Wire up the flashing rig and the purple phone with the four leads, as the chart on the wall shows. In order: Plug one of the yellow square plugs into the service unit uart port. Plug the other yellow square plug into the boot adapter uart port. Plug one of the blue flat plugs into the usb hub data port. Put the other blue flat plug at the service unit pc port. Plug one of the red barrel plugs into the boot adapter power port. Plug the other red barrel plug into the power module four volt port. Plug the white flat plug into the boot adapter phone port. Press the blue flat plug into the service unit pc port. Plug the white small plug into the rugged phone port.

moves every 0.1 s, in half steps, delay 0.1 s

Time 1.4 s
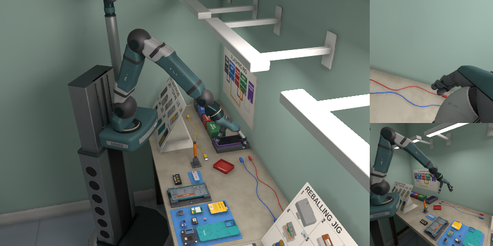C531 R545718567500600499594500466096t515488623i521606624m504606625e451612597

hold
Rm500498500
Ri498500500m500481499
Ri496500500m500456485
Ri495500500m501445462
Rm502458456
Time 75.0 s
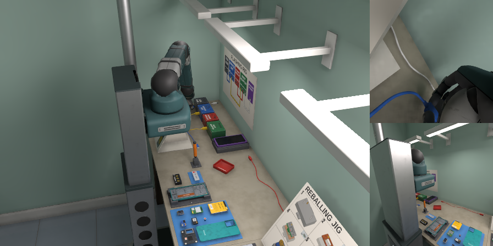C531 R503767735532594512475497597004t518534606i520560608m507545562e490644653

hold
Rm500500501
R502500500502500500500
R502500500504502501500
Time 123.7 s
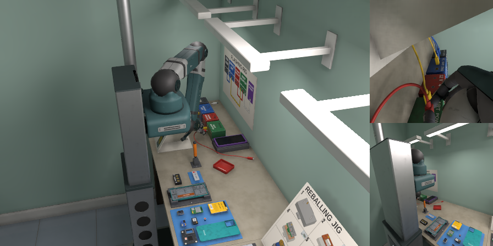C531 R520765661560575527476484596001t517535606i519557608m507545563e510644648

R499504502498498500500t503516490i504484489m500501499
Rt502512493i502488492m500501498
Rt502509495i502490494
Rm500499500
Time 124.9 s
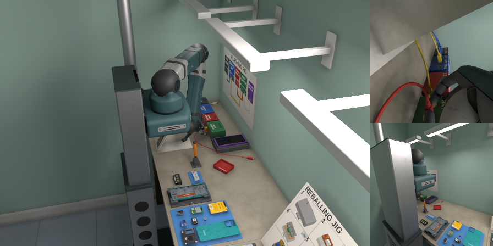C531 R522766662559576527480481596001t518535606i521556608m507545562e512645647

R511504504500502500500
R511504504500502500500t501512494i500488492m500500501
R514502505500502500500t502514493i501486491
R514502507500502500500t502516491i501485489
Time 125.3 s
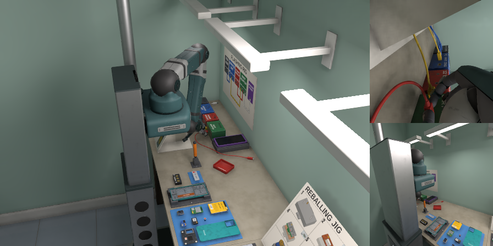C531 R524766663559576527481481596001t519535606i522556607m507545562e513645647

R516504507500502500500t502518490i501483488
R516504507500504500500t502520488i503481486
Rt501521487i504480485
Rt501522487i504481487
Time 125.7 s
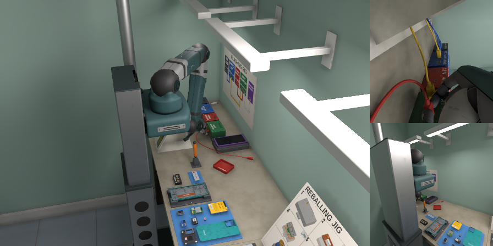C531 R525766663560576526482481597001t520535606i519556607m507545563e514645646

hold
hold
R502504501500500500500
R498504500500498500500
R498502500
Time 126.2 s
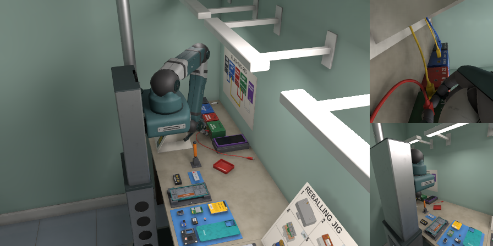C531 R525766663560576526482481596001t520535606i519557607m507545563e513645646

hold
hold
R500502500t500511494i502489494
R498502500t501500500i500499500
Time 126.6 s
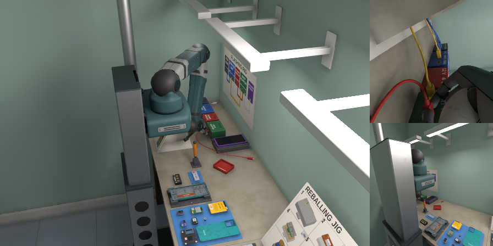C531 R525766663560576526482481596001t520535606i518557608m507545563e513645646

R498500500t500498500i500502500
R500496498t500495501i499504500
R496480493503504503500t499490499i499512499m500499503
R496462482506506507500t497488499i498513500m500499507
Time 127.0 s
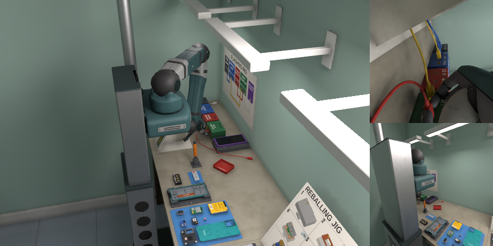C531 R524765663559576527482480596006t520531607i518560608m507545563e513643646

R503456462498506500500t498492500i499510500m500498507
R519458442491506496500t498497500m499500506
R545468428491518498500i500501500m499500505
R568478424496528501500t499501500
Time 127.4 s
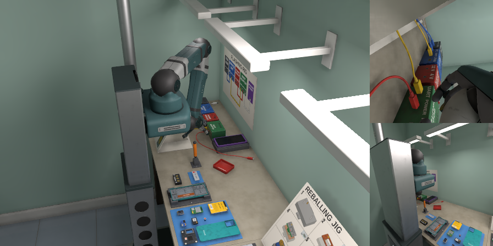C531 R528755651561577519490483598021t517522606i517571608m506543572e519635642

R581486423501536504500
R585488426503538505500m500500501
R585490426503538505500
R587492424501540506500
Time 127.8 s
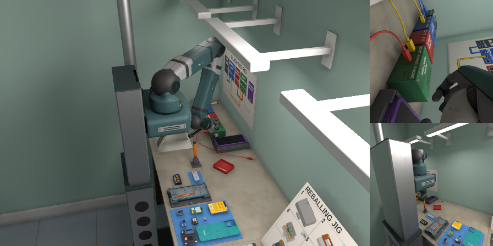C531 R546753635561579504518482597020t517523606i517571608m506543574e536632629

R589500424500538508500
R587510426498538511500
R580522432495534514500
R572530438492528518500
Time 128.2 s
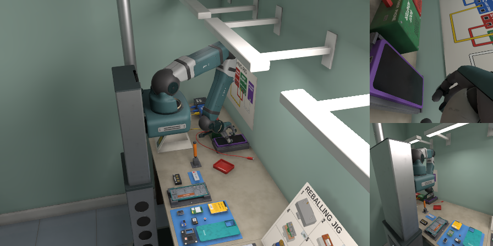C531 R561754620554583489543484589020t516523606i517571608m506543574e549629613

R560534449490522519500
R550534457492518518500
R541528466493514516500
R530522472495510512500
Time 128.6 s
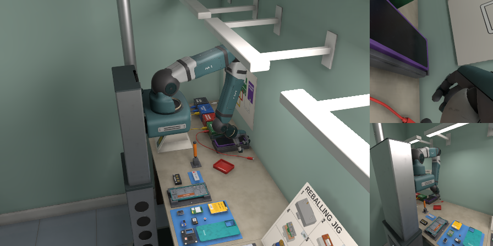C531 R573762610539589476558496581020t516523606i517571608m506543574e554628602

R517512484497506507500
hold
hold
hold
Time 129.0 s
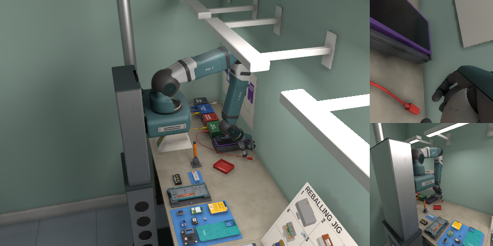C531 R576764607534590473561500579020t516523606i517571608m506543574e554628600

R502518500
R502536501
R501540504
R500534502
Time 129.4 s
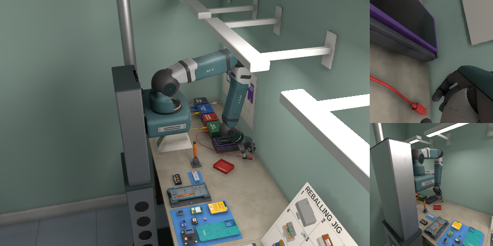C531 R576770607534590473561500579020t516523606i517571608m506543574e555634601

R500528500
R500522500
hold
R498506500
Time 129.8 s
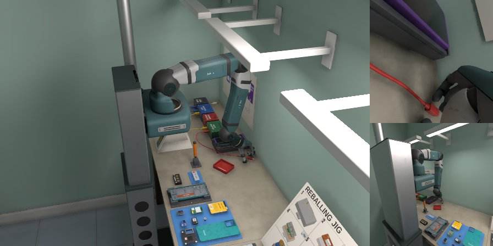C531 R576774607535590474561500579019t516523606i517570607m506543574e556638601

hold
hold
Rt501505500i500496501
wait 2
Ri501496501
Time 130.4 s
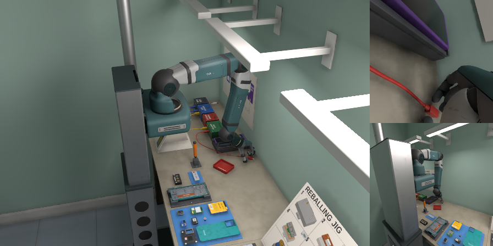C531 R577774608535590474561499579013t517527606i517568607m506543574e556638601

Rt501502500i501496501
hold
Rt500497501i500496501
Ri500496501
Ri500496501
Rt501504499i501497499
Rt502513495i502489495m500500498
Rt503521490i504482490m500500497
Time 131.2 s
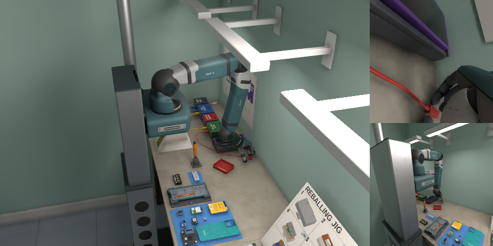C531 R576774607535590474561500579010t517528606i518563606m506543574e556638601

Rt503521490i504483490m500500497
Rt502517492i503485493m500500497
Rt502517491m500500497
Rt502518490i503483491m500500497
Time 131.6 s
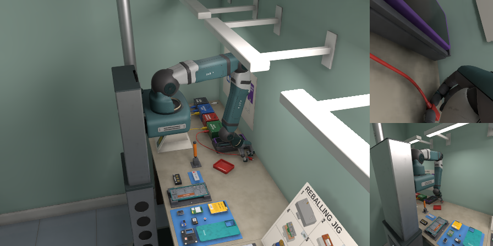C531 R576774607535590473561500579000t518536605i519559605m506543570e556638601

Rt502519489i504482490m500500497
Rt502519488i504481489m500500497
hold
Ri504481488m500500497
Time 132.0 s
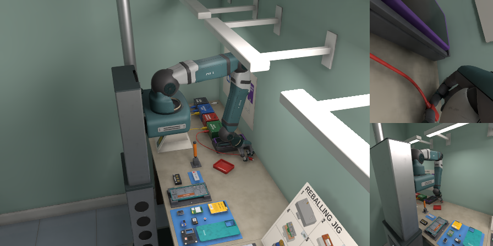C531 R576774607535590474561500579000t518536605i519558606m506543566e556638601

hold
hold
Rm500501499
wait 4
R500502498
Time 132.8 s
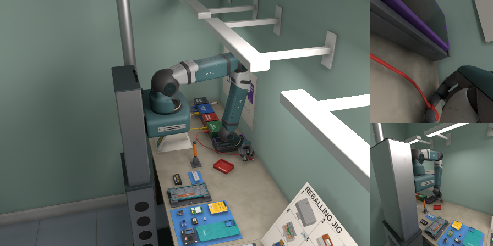C531 R576774607535590474561500579000t518536605i519558606m506544563e556638601

R496484499500500500500
R484462502504502499500
R455450509510504500500t501516490i503484489m500501499
R426452515517504502500t501512493i503487492
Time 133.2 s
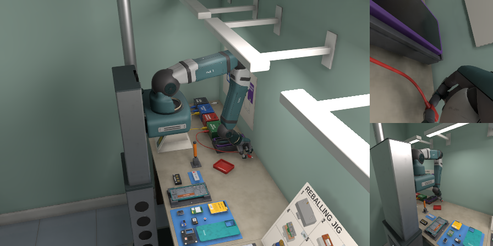C531 R569766609534591478562496578000t518536606i519558607m506545562e554632603

R407456522521504503500t501513492i503486491
R399458524524504505500t501515490i503484489
R395460527524500505500t502517489i504483488
R397462533522494505500t502519487i504481486
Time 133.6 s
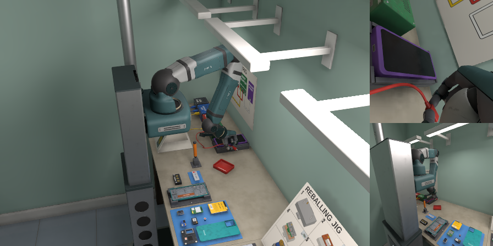C531 R547757615531595494563484576000t518536606i519558607m506545562e549630613

R405472551515480505500
R418482573505468503500t502521487i504479486
R442494596494456499500i504479485
R463506612485450495500
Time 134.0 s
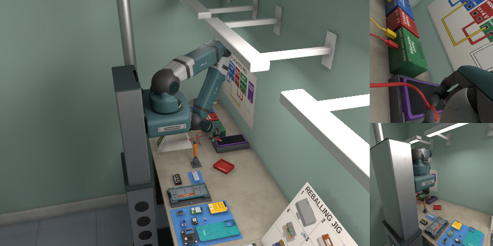C531 R533754632531595502541485590000t518536606i519558608m506545562e535628629

R467510613480450494500
R462508610481454496500
R460508602481458496500
R459506596483464498500
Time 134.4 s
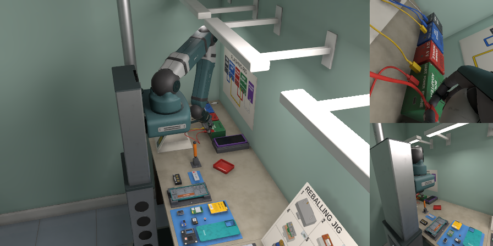C531 R526756655534594498508499600000t517536606i519558608m506545562e518619639

R459506588485468499500
R461504579487472499500
R464506572487474499500
R467508567489478498500
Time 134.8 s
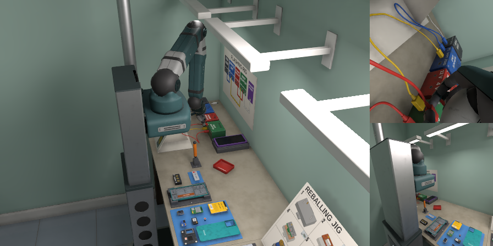C531 R520757670536593496490508599000t517536606i519558608m506545562e507617643

R471510558491480498500
R475514549493482497500
R482524537497486497500t503520488i504480485
R489532523499490496500t502516491i503483488
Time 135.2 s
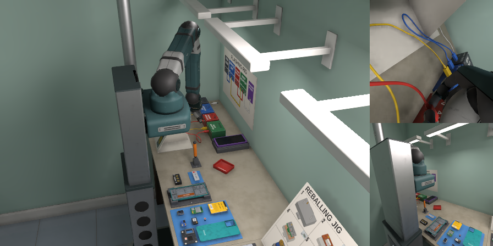C531 R515761681539592496477514596000t517536606i519558608m506545562e502620646

R495530512501494498500t502512494i503487491m500501499
R497526503503496497500t501509496i502489493
R498516499t501509495
Rm500499501
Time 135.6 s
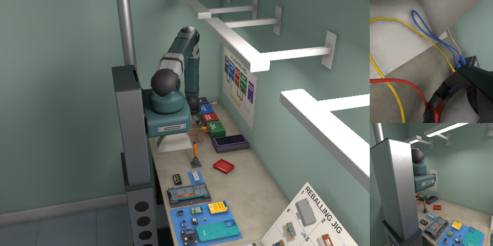C531 R514767682541591498474513596001t518536606i521557608m506546561e501625648

R500500500
hold
hold
R504498499504504501500
R506498501509506502500
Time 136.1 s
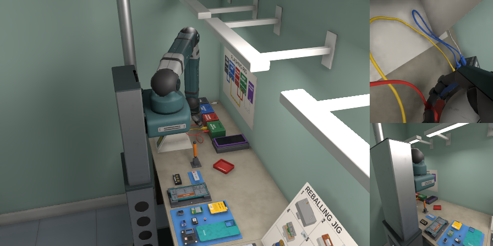C531 R514767682541591499474513596000t518536606i522557608m506545562e502626648

R506498501511506502500
R506498501511506502500
R508498500506504501500
R509500502502502500500
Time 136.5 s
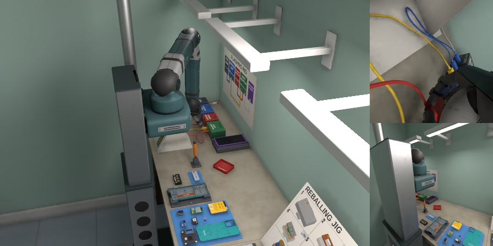C531 R516766683540591503479506598000t518536606i522557608m506545562e503627648

R509502502500502500500
R509504502t502509496
R511504504500502500500t502512494i499488492
R514502505t502514493i500486490
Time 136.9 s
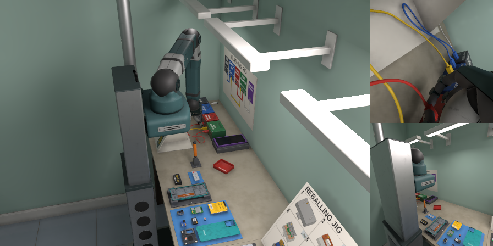C531 R517767683540591503480506598000t519536606i522557607m506545562e504627648

R514500505500502500500t502516491i501484488
R514502505t502518490i502482487
R515502505500504500500t501520488i504480485
R515502501t501522487
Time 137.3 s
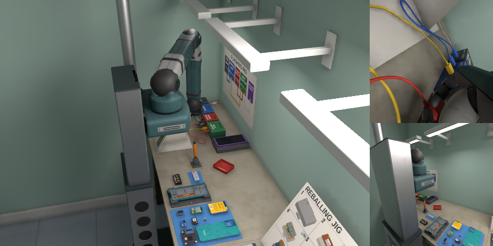C531 R519767684541591502481506598001t521536606i518557607m506545562e505628648

Rt500522486i504480487
R511502502
hold
hold
